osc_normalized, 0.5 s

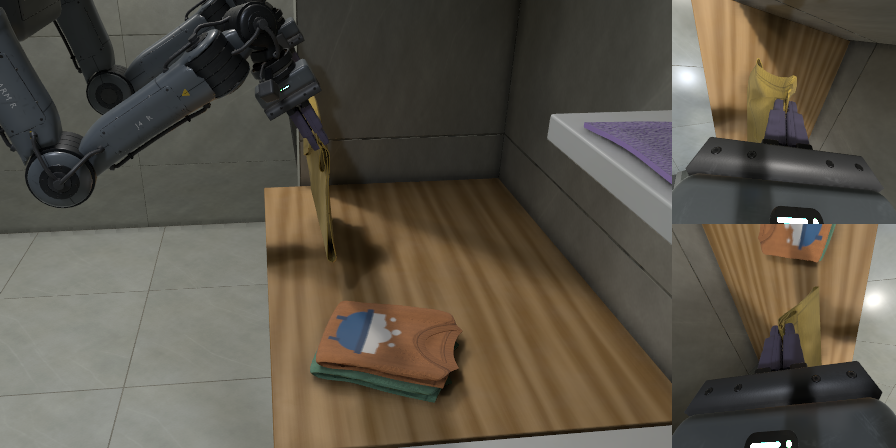R 537 -164 1114, 49 0 -87, -87 0 -49, 7. L 536 225 1114, 49 -1 -87, 87 0 49, 6. Base. Camera 449 -1208 1484, 10 89 -45, 99 -11 0

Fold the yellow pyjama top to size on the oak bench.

[-0.271, -0.002, 0.183, -0.009, -0.225, 0.002, 0.84, -0.274, 0.006, 0.183, 0.004, -0.236, -0.001, 0.90, 0.000, 0.000, 0.000]
